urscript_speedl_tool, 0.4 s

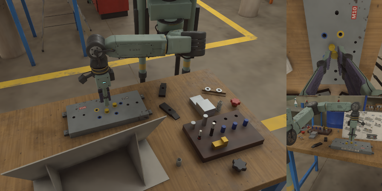R -170 641 734, 1 100 1, -31 0 95, 16. Base. Camera 731, -2 65 76, 100 2 0

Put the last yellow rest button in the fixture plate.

speedl(in_tool([0.090, 0.037, 0.027, 0.00, 0.00, 0.00]), a=5)
rq_move(238)
set_base([0.000, 0.000, 0.000])
